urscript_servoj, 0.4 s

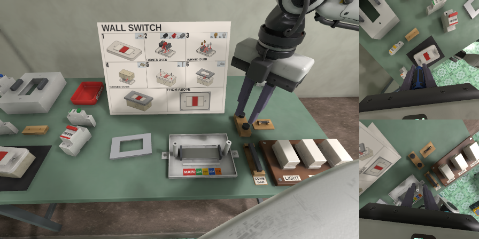R joints 119 74 -103 126 -75 97 123, 340 -311 146, 0 0 -100, -95 -33 0, 26. L joints 117 38 -124 62 -64 86 146, 574 348 153, 0 0 -100, -78 -63 0, 25. Torso joints 339. Base. Head -25 48. Camera 142 -33 456, 61 -28 -74, -42 -91 0
servoj([2.0853, 1.2927, -1.8026, 2.2000, -1.3006, 1.7002, 2.1486]) # right
rq_move(202) # right
servoj([2.0469, 0.6645, -2.1567, 1.0861, -1.1151, 1.5092, 2.5448]) # left
rq_move(206) # left
set_torso([0.339])
set_base([0.000, 0.000, 0.0000])
set_head([-0.4328, 0.8386])

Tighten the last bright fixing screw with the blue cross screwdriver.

servoj([2.0848, 1.2908, -1.8031, 2.1981, -1.3008, 1.6994, 2.1484]) # right
servoj([2.0444, 0.6612, -2.1780, 1.0904, -1.1036, 1.4880, 2.8188]) # left
rq_move(255) # left
set_head([-0.4318, 0.8386])
